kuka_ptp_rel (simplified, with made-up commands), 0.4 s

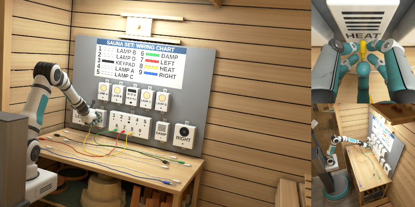R joints -12 22 101 124 -11 27, 774 108 99, 78 0 -63, -51 -59 -63, 25, tips 0 -24 147, 24 -8 147, 10 13 147, 13 -17 93, -16 -6 147. Torso joints 588. Base. Camera -893 -927 609, 92 35 -17, 37 -92 11

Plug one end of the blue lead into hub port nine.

PTP_REL {A1 -0.51, A2 -4.77, A3 4.52, A4 -1.97, A5 0.74, A6 0.98}
GRIP(25.4)
